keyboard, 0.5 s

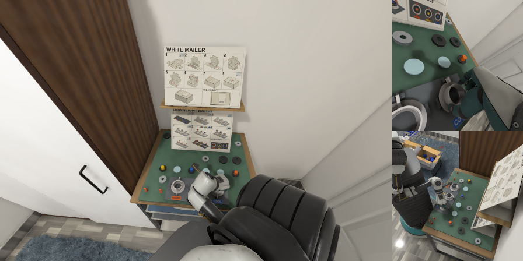R 114 702 320, 0 100 0, 84 0 55, 29, tips 15 17 124, 15 77 125, 6 45 63, -11 43 56, -22 42 51. Base. Head -43 42. Camera 754, 0 67 74, 100 0 0

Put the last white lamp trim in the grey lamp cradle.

> f7 s1 x15
